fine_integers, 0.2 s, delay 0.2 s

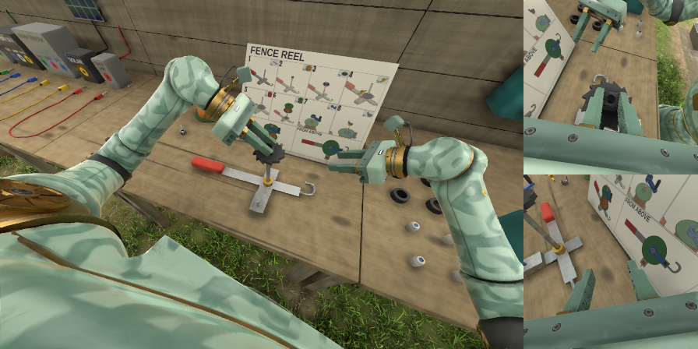R 540 -1 88, 16 80 -58, 98 -20 0, 48. L 433 162 163, 13 -79 -60, -99 -17 1, 21. Base. Camera 161 35 453, 53 28 -80, 47 -88 0
53978,-73,8841,-18385,-14974,-9437,4792,43269,16189,16274,18251,-15372,9025,2098,0,0,0

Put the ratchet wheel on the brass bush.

53965,-73,8844,-18383,-14972,-9447,4791,43270,16128,15191,18237,-15382,9065,0,-7,10,1
